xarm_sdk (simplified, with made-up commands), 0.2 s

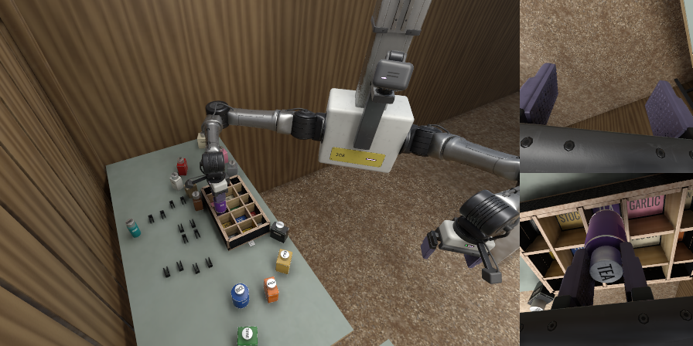R 355 -513 154, 0 0 -100, -75 -66 0, 30. L 552 192 334, 0 0 -100, 0 -100 0, 94. Camera 1001 -194 961, -70 -16 -70, -23 97 0
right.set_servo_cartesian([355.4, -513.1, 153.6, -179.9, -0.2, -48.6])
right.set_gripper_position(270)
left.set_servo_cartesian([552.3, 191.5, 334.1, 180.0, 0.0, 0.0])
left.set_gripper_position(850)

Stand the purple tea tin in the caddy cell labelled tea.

right.set_servo_cartesian([355.1, -512.5, 139.1, -179.9, -0.2, -48.6])
right.set_gripper_position(4)
left.set_servo_cartesian([552.2, 191.5, 334.0, 180.0, 0.0, -0.1])
